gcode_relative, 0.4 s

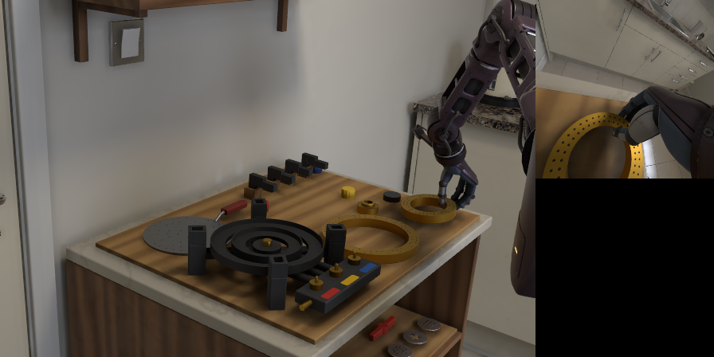R 231 -596 44, 19 2 -98, -75 -64 -16, 14, tips 13 25 105, 17 51 105, 3 51 104, -10 47 102, -23 48 92. Base. Camera 199 932 613, 27 -90 -34, -95 -30 5

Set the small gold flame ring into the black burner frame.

G91 G1 X-1.0 Y0.1 Z52.5 A1.0 B-1.9 C0.0 S0.0
M100 (ring) -0.4 1.1 0.3
